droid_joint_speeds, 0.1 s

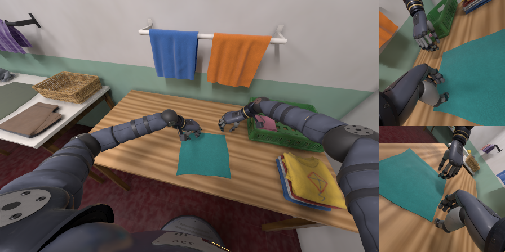R joints 83 19 -109 49 -38 57 91, 631 -77 76, 6 6 -100, -13 99 5, 28, tips 15 25 125, 21 68 125, 4 68 125, -13 69 121, -28 72 109. L joints 49 41 -64 101 56 -53 2, 543 103 65, 7 1 -100, -63 77 -4, 30, tips 15 -27 124, 21 -70 125, 4 -73 125, -12 -71 122, -28 -73 109. Torso joints 698. Base. Head 14 48. Camera 127 19 628, 65 16 -74, 24 -97 0

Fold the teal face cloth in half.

[-0.07, -0.17, 0.00, -0.21, -0.02, 0.07, -0.08, 0.71, 0.000, 0.000, 0.000, 0.000, 0.000, 0.000, 0.000, 0.000, 0.000, 0.000, 0.000, 0.000, 0.000, 0.000, 0.000, 0.16, 0.05, -0.03, -0.58, 1.13, 0.12, -1.56, 0.71, 0.000, 0.000, 0.000, 0.000, 0.000, 0.000, 0.000, 0.023, -0.005, 0.000, 0.000, 0.000, 0.000, 0.000, 0.000, 0.000, 0.000, 0.000, 0.00, 0.00, 0.00]
